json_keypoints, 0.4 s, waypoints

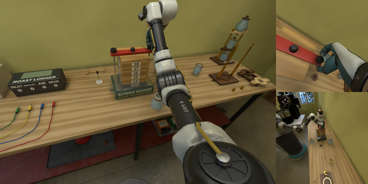R 560 -598 299, -1 0 -100, 86 -50 0, 46, tips 15 16 124, 24 77 125, 6 77 125, -10 40 66, -21 39 59. Base. Head -42 40. Camera 99 -62 602, 51 -51 -69, -67 -74 6
{"arm": {"points": [561.2, -597.7, 419.1, 532.1, -581.4, 299.2, 588.7, -614.4, 298.9], "thumb": [14.9, 16.5, 124.4], "index": [24.1, 77.1, 125.5], "middle": [5.7, 76.9, 124.8], "ring": [-9.7, 40.0, 66.1], "little": [-21.4, 39.3, 59.3]}, "base": [0.0, 0.0, 0.000], "head": [-0.733, 0.698]}

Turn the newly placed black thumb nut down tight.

{"arm": {"points": [561.7, -599.7, 419.4, 528.6, -601.6, 299.5, 594.4, -596.2, 299.4], "thumb": [14.9, 16.6, 124.4], "index": [24.0, 77.0, 125.4], "middle": [5.7, 77.0, 124.8], "ring": [-9.7, 40.7, 65.7], "little": [-21.2, 39.3, 59.4]}, "base": [0.2, 0.0, 0.000]}
